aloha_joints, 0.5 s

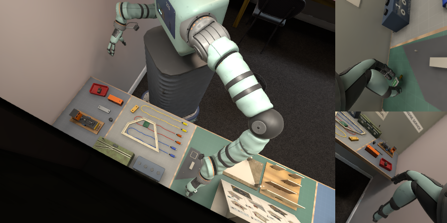R joints -18 14 -12 142 44 -94 20, 282 -181 123, 0 0 -100, 90 43 0, 81, tips 13 -10 103, 18 89 104, 3 90 105. L joints -19 88 -41 89 -22 -22 114, 209 648 20, -11 34 -93, -99 -14 7, 29, tips 13 -18 104, 18 -60 106, 3 -60 105. Torso joints 272. Base. Camera 370 576 932, -21 -34 -92, -91 41 6
[-0.327, 1.536, -0.719, 1.551, -0.390, -0.383, 1.981, 0.36, 0.013, -0.018, 0.104, 0.018, -0.060, 0.106, 0.003, -0.060, 0.105, -0.316, 0.251, -0.217, 2.470, 0.767, -1.641, 0.352, 1.00, 0.013, -0.010, 0.103, 0.018, 0.089, 0.104, 0.003, 0.090, 0.105, 0.272, 0.000, 0.000, 0.000]

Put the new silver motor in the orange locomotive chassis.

[-0.546, 1.241, -0.122, 1.293, -0.822, 0.346, 1.835, 0.40, 0.013, -0.017, 0.104, 0.018, -0.062, 0.106, 0.003, -0.062, 0.105, -0.315, 0.251, -0.217, 2.468, 0.767, -1.640, 0.351, 1.00, 0.013, -0.010, 0.103, 0.018, 0.089, 0.104, 0.003, 0.090, 0.105, 0.272, 0.000, 0.000, 0.000]
